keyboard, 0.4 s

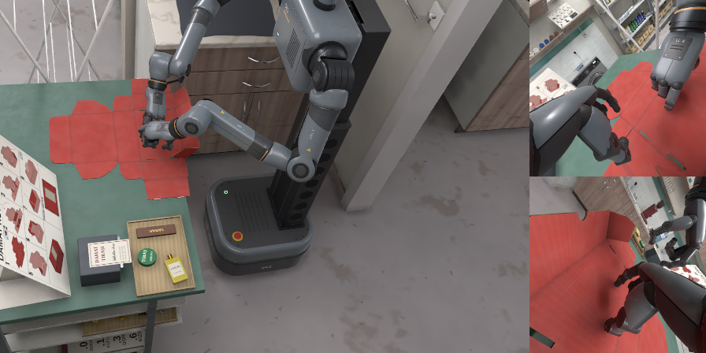R -91 1560 1310, -30 95 -13, 25 -5 -97, 41, tips 13 9 124, 27 89 125, 6 44 74, -13 40 65. L -63 1474 1163, -9 100 3, 98 10 -17, 31, tips 17 -15 115, 27 -80 117, 6 -44 74, -13 -40 66. Base. Camera 1580, 16 79 59, 98 -20 0

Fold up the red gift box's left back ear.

R> z9 L> a36 f9 s44 e16 j1 x4 thumb 0 -8 -5 index 0 8 -4 middle 0 0 -1 ring 0 0 -1
